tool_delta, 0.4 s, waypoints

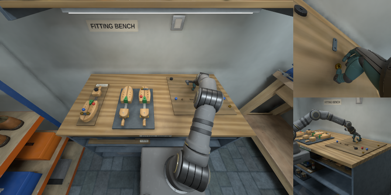R 393 601 620, 0 100 0, 42 0 91, 17, tips 14 19 91, 14 60 91, 5 36 62. Base. Head 0 49. Camera 622, 0 76 65, 100 0 0

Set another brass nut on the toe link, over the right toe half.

R500500513500500500501t500500500i500500500m500500500
